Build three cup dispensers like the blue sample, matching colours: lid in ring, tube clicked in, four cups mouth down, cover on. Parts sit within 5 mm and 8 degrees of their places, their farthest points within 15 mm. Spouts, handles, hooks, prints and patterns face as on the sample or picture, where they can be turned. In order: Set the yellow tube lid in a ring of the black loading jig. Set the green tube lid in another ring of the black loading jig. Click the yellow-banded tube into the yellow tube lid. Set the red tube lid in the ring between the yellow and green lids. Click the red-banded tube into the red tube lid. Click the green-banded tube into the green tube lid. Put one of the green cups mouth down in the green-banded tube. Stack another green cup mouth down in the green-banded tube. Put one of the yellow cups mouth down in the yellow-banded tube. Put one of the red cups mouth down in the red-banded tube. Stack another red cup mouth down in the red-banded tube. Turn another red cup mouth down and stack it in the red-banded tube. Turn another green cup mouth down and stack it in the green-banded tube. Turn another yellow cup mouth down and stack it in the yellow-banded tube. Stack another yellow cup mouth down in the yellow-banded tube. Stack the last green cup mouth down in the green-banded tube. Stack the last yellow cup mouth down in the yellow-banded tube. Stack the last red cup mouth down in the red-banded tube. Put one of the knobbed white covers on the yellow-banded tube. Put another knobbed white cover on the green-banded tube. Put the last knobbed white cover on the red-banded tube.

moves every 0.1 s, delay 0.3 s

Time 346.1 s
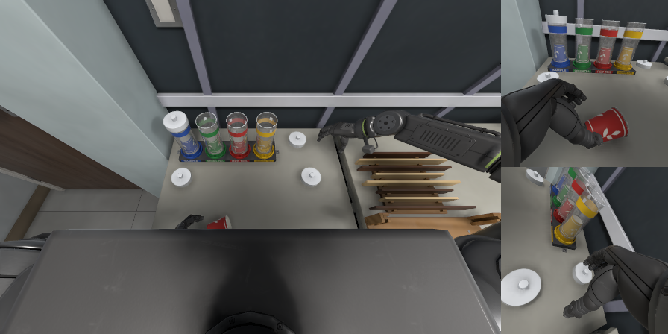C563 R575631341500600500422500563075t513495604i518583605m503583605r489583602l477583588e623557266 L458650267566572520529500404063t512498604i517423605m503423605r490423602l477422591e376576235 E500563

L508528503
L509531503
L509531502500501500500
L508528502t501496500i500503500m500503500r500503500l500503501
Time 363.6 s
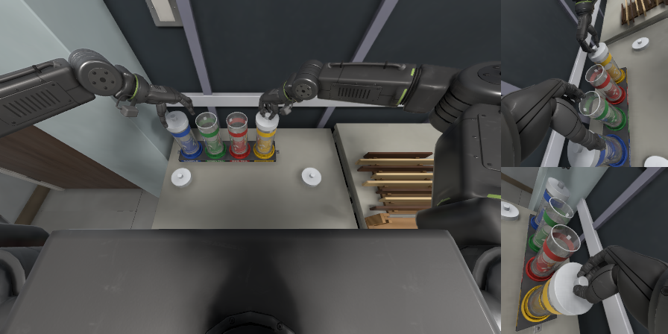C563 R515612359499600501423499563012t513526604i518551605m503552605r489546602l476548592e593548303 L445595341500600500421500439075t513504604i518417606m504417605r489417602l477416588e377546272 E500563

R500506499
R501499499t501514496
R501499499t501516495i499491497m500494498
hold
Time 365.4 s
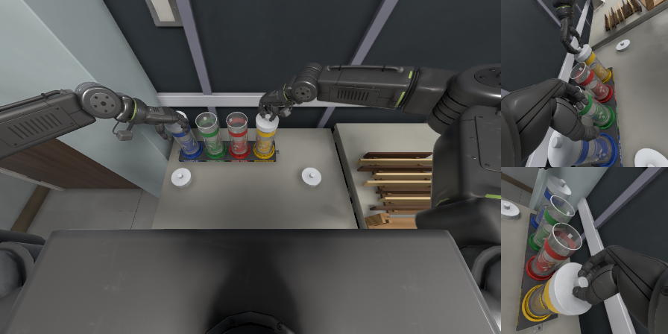C563 R515613359499600501423499563020t513522604i518554605m503556605r489549602l476552592e594548303 L438612333503600501412503453038t513486605i518435606m504436605r489435602l477433592e374551264 E500563

R540479480500502499500t500487500i500513500m500513500r500513500l500515500 L476560483500512502500t500497500i500502500m500501500l500501500e505516508
R550490476t500483500i499517500m500517500r500515500l500514499 L481559485500510502500t500496500i500502500m500502500e507518512
R555504476499501498500t500482500i499518500m500518500r500517500l500513497 L487554490500507502500t500499500i500499500m500501500e509520515
R556514477499500499500t500487500r500513500 L493549494t500501500i500499500e510521515
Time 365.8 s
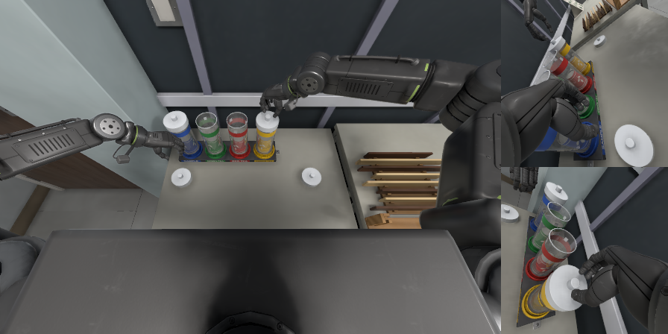C563 R522603355499600502423498564039t513514604i518565605m503565605r489565602l477568592e601544298 L427636326502600500405502470034t513484604i518438605m503437605r490437602l477435592e375557263 E500563

R555519477l501506498 L497535497m500499500
R554520476499499500500l500504498 L499518498501501501500t500501500
R547519478499498501500
R538517481499498501500 L500500498
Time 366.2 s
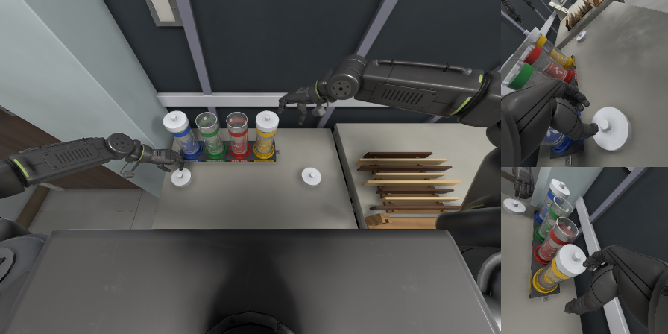C563 R538605348501600501424499565073t513497605i517582606m503582605r489582603l477580590e613545285 L424653324501600499403500476033t513483604i518438605m503438605r490437602l477436592e378564268 E500563

R524513487
R512507493499499500500
hold
hold
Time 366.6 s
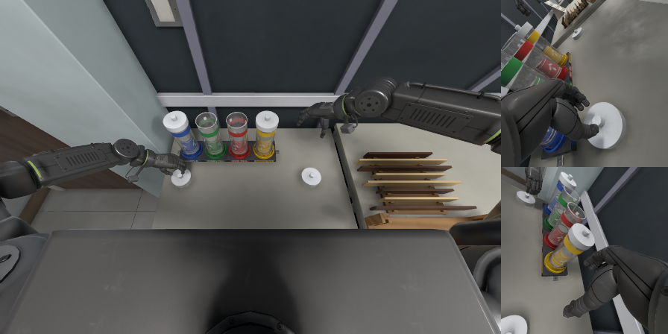C563 R554612341499600501423499563075t513496604i517583606m503583605r489583602l477583588e620548273 L423655324500600500403500477034t513484604i518438605m503437605r490437602l477436592e378564269 E500563

hold
L500500499
L500508499
L500516499
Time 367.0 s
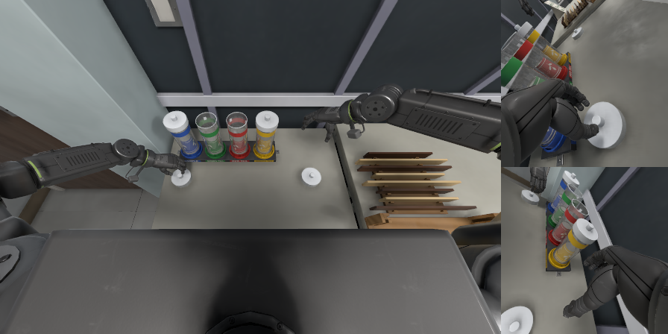C563 R555613340499600500422500563075t513496604i517583606m503583605r489583602l477583588e621549272 L423656324500600500403500477034t513484604i518438605m503437605r490437602l477436592e378564268 E500563

L500522500
L500522500t500497500i500503500m500503500r500503500l500502500
L501516500500499500500t500495500i500505500m500505500r500505500l500504500
Li500506500r500505500l500504500
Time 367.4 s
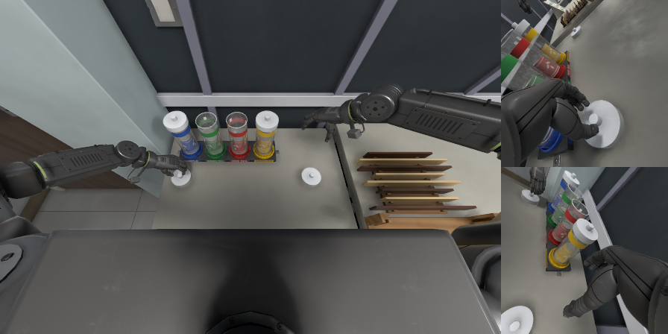C563 R555613340499600500422500563075t513496604i517583606m503583605r489583602l477583588e621549273 L423660324500600500403500477034t513484604i518438605m503437605r490437602l477436592e379567270 E500563

Lt500496500i500506500m500505500r500505500l500504500
L500500499t500496500i500506500m500505500r500506500l500505500
Lt500496500i500506500m500505500r500506500l500505500
Lt500496500i500506500m500505500r500506500l500505500
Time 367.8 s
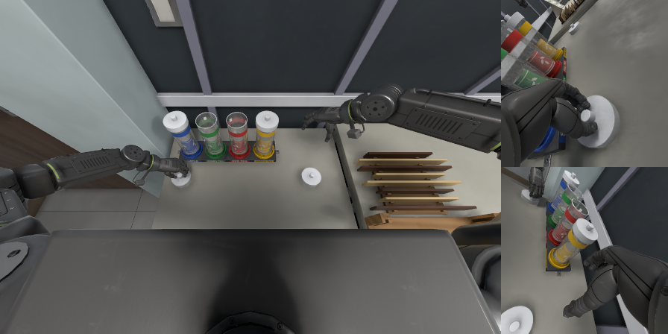C563 R555613340499600500422500563075t513496604i517583606m503583605r489583602l477583588e621549272 L423664324500600500403500476022t513479604i518445606m503443605r490443602l477440592e381570271 E500563

Lt500496500i500506500m500505500r500506500l500505500
Lt500501500i500501500m500505500r500506500l500505500
Lt500496499i500503499m500501500r500506500l500507500
Lt501488497i499506498m500501499
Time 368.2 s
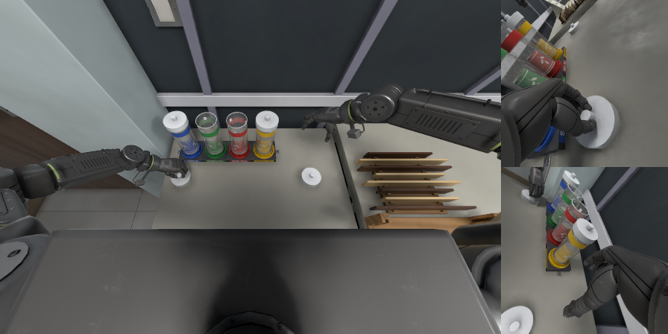C563 R555613340499600500422500563075t513496604i517583606m503583605r489583602l477583588e621549272 L423665324500600500403500476015t513476605i518450606m503448606r489449602l477446592e381570271 E500563

Lt501482494i499508497m500502498
Lt501486496i499507497
Lt501487496i500509497m500505498r500501500l500502500
L501497499
